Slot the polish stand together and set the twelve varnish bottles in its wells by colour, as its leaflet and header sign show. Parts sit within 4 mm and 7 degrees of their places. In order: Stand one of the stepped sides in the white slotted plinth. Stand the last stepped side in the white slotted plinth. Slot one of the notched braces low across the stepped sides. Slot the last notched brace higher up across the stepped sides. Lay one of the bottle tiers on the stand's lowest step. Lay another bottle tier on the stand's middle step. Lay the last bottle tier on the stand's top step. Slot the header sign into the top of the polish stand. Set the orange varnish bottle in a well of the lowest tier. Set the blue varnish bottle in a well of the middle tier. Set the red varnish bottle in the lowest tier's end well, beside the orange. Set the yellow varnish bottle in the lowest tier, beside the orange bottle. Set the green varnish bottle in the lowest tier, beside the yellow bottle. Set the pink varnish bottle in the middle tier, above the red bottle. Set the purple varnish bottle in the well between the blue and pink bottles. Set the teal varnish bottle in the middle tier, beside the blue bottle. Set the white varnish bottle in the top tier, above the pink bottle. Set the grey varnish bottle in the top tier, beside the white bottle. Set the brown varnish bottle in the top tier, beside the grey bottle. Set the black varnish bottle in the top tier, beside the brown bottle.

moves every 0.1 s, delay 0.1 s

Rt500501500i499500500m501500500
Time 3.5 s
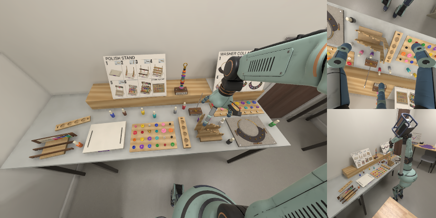C553 R562612328500600499401500517142t500418647i571541647m429541647e555505253 E509553

R502500500500501500500t500512500i490494500m510494500
R504501500500502500500
R506503500500503500500t500510499i491495499m509495499
R508503499500504500500t500506499i491495499m509495499
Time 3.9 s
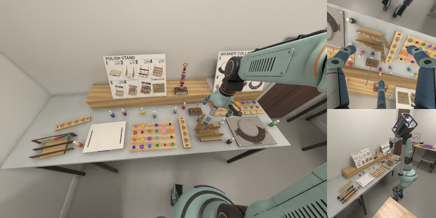C553 R563612328500600499402500519125t500429647i561535647m439535647e555505253 E509553

R509503499500505500500t500505500i490495500m510494500
R511504499500506500500t500505500i490494500m510494500
R512504499500508500500t500506500i489494500m511494500
R512504500500509500500t500508500i490494500m510494500
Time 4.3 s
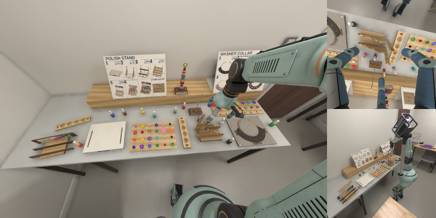C553 R567613328500600499404500527102t500437647i549529647m451528647e556506254 E509553

R513504500500510500500t500509500i490494500m510494500
R513504499500510499500t500509500i490494500m510494500
R514504499500511499500t500509500i490494500m510494500
R514504499500512500500t500508500i490494500m510494500
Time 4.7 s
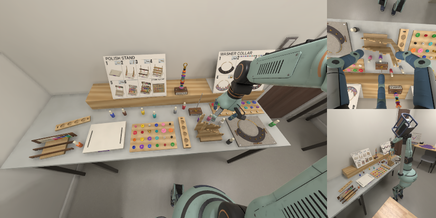C553 R573615328500600499409500541076t500448646i537522647m463521647e557506255 E509553

R513505500500512500500t500512500i490494500m511494500
R513505500500512500500t500512500i489494500m511494500
R512505500500512500500t500512500i490494500m510495500
R512505499500513499500t500512500i495497500m505497500
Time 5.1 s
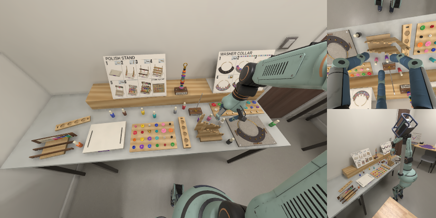C553 R579617328499600499418500557047t500462647i525514647m476514647e559507257 E509553

R511506499500513499500t500512500i496498500m503498500
R511507499500512500500t500501500i497498499m503498499
R510508499500512500500t500507497i487492494m513492494
R508510500500512500500t500505500i500499500m501500500
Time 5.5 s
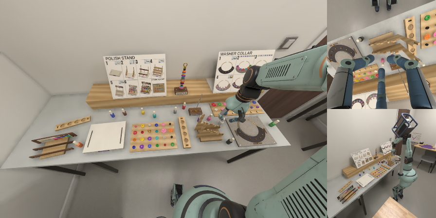C553 R583620327500600499430500572032t500471647i519511646m481511646e561508259 E509553

R506511500501512500500t500510497i492495496m508495496
R504512499501513500500t500516494i484491491m516491491
R502512499500513500500t500499501i505503502m495503502
R501512499500512500500
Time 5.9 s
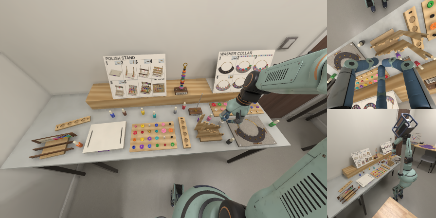C553 R586625327500600500445500584003t500486642i507503640m494503640e562509261 E509553

R500513499500512500500
R499514499500512500500
R498514499500512500500
R498514499500512500500
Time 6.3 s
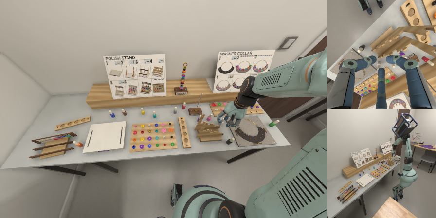C553 R586631326500600500461500592028t500478646i519511646m481511646e563510264 E509553

R498514500500512500500
R497515500500511500500
R497515499500510500500
R498514499501509500500
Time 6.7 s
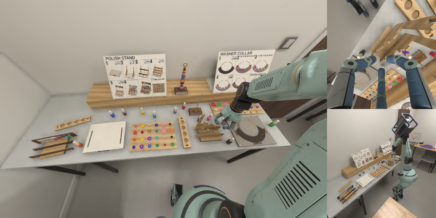C553 R585637326500600499478501597028t500477646i519511646m481511646e564512268 E509553

R499513500501508500500
R499512500500507500500
R499511500500506500500
R500511500500504500500
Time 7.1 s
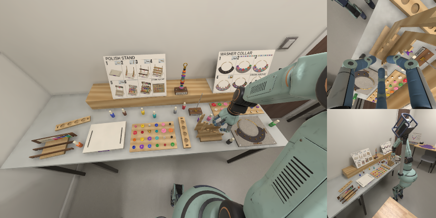C553 R584643326500600500489500599029t500477646i519511646m481511646e565514271 E509553

R500509500
R500506500
R500504500
hold
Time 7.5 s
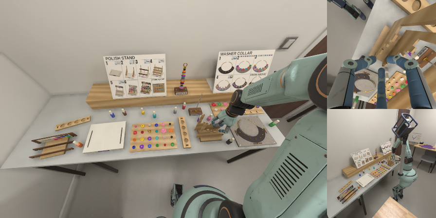C553 R584646326500600500492500600029t500477646i520511646m481511646e566515274 E509553

hold
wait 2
R501510499500501500500
R501521499i499500500m501500500
R501528499500501500500t500504499i495498498m505497498
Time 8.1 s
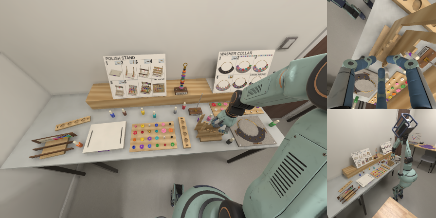C553 R584648326500600500492500600029t500477646i520511646m481511646e567516275 E509553

R501530500t500499500i500501500m499500500
R501529500t500504499i495497498m505497498
R500526500t500499501i502501501m498501501
R500522500t500504498i495497498m505497498
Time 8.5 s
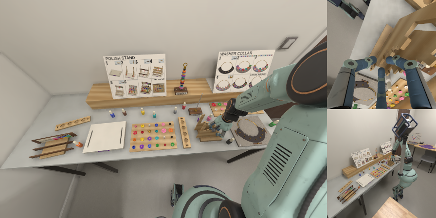C553 R585661326500600500493500600024t500479646i517510645m483510645e569523283 E509553

R500518500t500509496i489493495m511493495
R500510500t500502499i498499499m502499499
Rt500496503i506503503m494503503
Rt500493503i509505504m491505504
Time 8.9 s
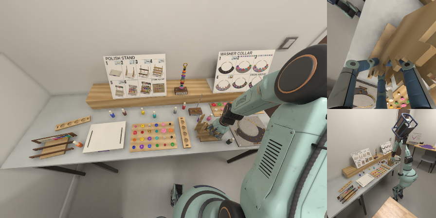C553 R584668326500600500493500600009t500485643i510506643m490506643e571527288 E509553

Rt500501502i500500503m500500503
R500500500500501500500t500504500i497499501m503499501
Rt500505500i496498500m505498500
Rt500505500i495497500m505497500
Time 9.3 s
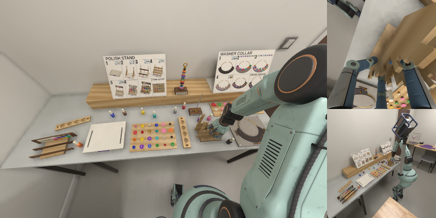C553 R584668326500600500494500600019t500482647i515509647m485509647e571527288 E509553

Rt500505500i495497500m505497500
Rt500505500i495497500m505497500
Rt500500499m506496499
Rt500499499i500499499m506496499
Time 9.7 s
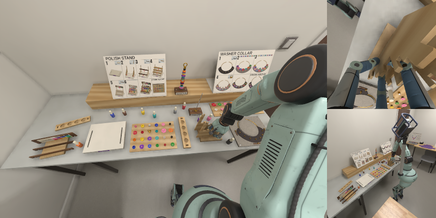C553 R584668326500600500494500600009t500487647i510507647m490507648e571527288 E509553

Rt500507497i493495496m507495496
Rt500519491i479487486m519488485
Rt500529483i469482473m529482472
Rt500530479i467480468m532480467
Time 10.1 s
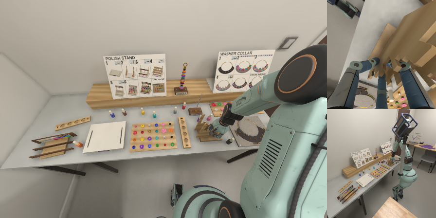C553 R584668326500600500494500600002t500488647i507505646m495505646e571527288 E509553

Rm531480468
Rt500529480
Ri469480469
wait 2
R500492500
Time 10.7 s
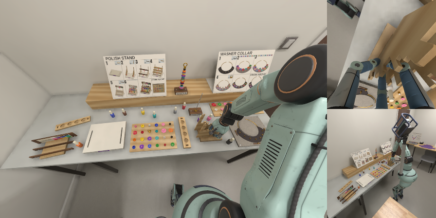C553 R584668326500600500494500600000t500489646i505505645m496505646e571527288 E509553

R500482500
R499473499500502500500
R498467498500506500500
R494457495500511500500
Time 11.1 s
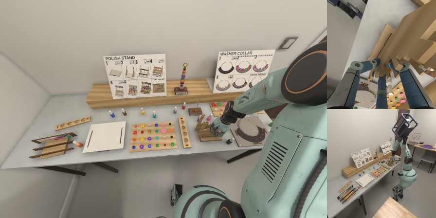C553 R584661325500600500495500600000t500489646i505505645m496505646e569523284 E509553

R490448492500517500500
R485445488500522500500
R482444487500525501500
R480443489499526501500
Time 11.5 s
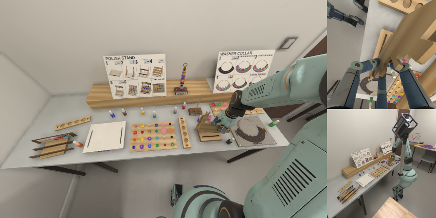C553 R580640322501600501519499598000t500489646i505505645m496505646e563511267 E509553

R479444493499527501500
R479444502500527501500
R481444512500525501500
R485452520499521501500
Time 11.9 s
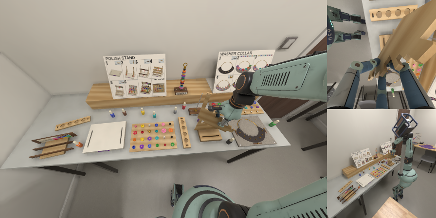C553 R572616320501600501555499583000t500489646i505505645m496505646e556504248 E509553

R489461525499516501500
R493472522500510501500
R496482514500506501500
R497491506
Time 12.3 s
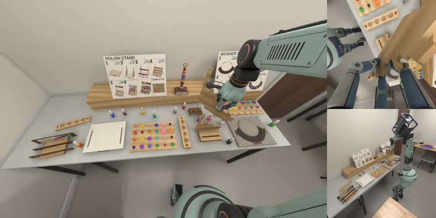C554 R567598329500600501574499567000t500489646i505505645m496505646e555504247 E509553

hold
R500500501
hold
hold
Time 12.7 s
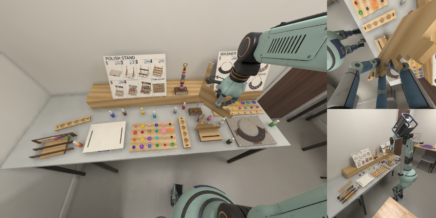C553 R566596330500600500575500566000t500489646i505505645m496505646e555504248 E509553

hold
B500501501
B501503504
B503507509
B505511515
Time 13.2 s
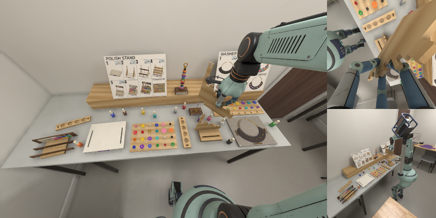C553 R566596331500600501575500566000t500489646i505505645m496505646e555504248 E509553

B506515520
B507519524
B508522529
B509525533
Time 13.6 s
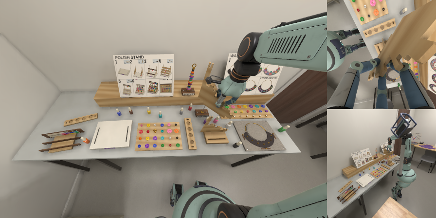C553 R566596331500600501575500566000t500489646i505505645m496505646e555504248 E509553

B510528536
B511531540
B512533543
B512534545
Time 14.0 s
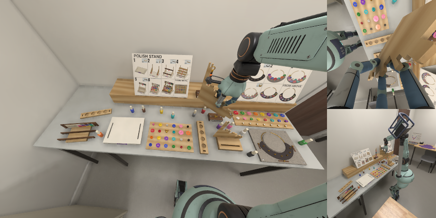C553 R566596330500600501575500566000t500489646i505505645m496505646e555504248 E509553

B513536547
B513538549
B514539550
B514540552
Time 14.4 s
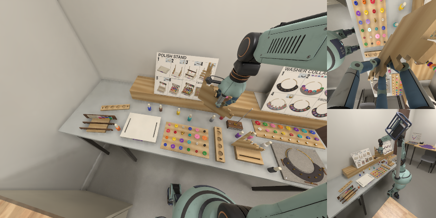C553 R566596330500600500575500566000t500489646i505505645m496505646e555504248 E509553

B514540552
B513539551
B513538549
B513537548
